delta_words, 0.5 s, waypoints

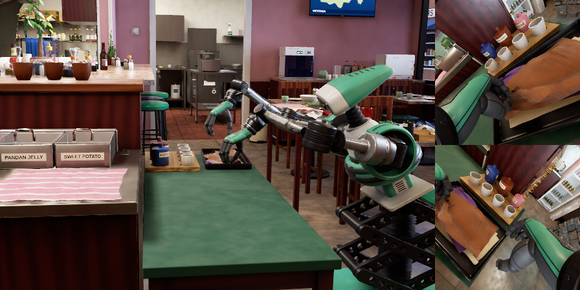R 17 337 2120, 6 100 -6, -93 3 -37, 62, tips 15 8 125, 21 85 125, 4 85 125, -12 86 121, -28 87 109. L 58 411 1877, -8 100 -4, 98 8 17, 1, tips 17 -46 119, 21 -61 123, 4 -63 123, -12 -64 122, -27 -66 109. Base. Camera 432, 0 18 98, 100 -2 0

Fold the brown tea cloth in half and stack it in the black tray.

R right 0 open 1t500500500i500499500m500500500r500500500l500500500 L left 2 tipaway 0 close 1t499502503i500501502m500503501r500504500l500504500 B500500500
